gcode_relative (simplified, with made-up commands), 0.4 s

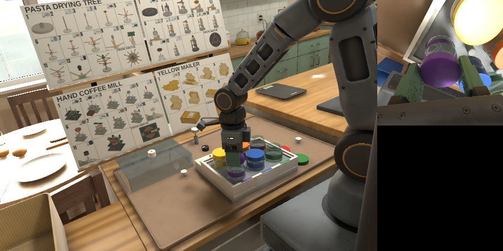R 361 130 122, 0 1 -100, 71 -70 0, 56. Base. Camera -220 528 552, 83 -38 -41, -46 -88 -13

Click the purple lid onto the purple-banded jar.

G91 G1 X0.3 Y0.2 Z-12.8 A0.0 B0.0 C0.0 S46.5
